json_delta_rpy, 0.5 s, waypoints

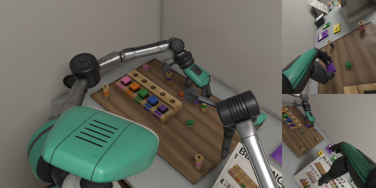R 418 -112 360, 0 -1 -100, 91 42 0, 96, tips 15 -12 123, 21 106 124, 4 106 125, -13 107 122, -28 104 102. L 628 234 108, 1 0 -100, -38 93 -1, 27, tips 14 -25 124, 25 -67 125, 5 -67 125, -9 -40 59, -21 -40 54. Base. Camera -60 -443 1009, 40 61 -68, 83 -56 -2

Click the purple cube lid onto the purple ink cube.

{"right": {"position": {"x": -0.2, "y": 0.0, "z": 0.3}, "rotation": {"roll": -0.1, "pitch": -0.1, "yaw": 0.0}}, "left": {"position": {"x": -92.6, "y": 71.5, "z": -24.2}, "rotation": {"roll": -0.4, "pitch": 0.7, "yaw": -16.9}, "grip": 0.13, "thumb": {"thumb_x": 5.4, "thumb_y": -40.8, "thumb_z": -18.9}, "index": {"index_x": -3.6, "index_y": 23.2, "index_z": -9.0}, "middle": {"middle_x": 0.3, "middle_y": 21.2, "middle_z": -9.3}, "ring": {"ring_x": -0.6, "ring_y": -0.5, "ring_z": -2.1}, "little": {"little_x": -0.1, "little_y": -1.0, "little_z": -2.3}}}
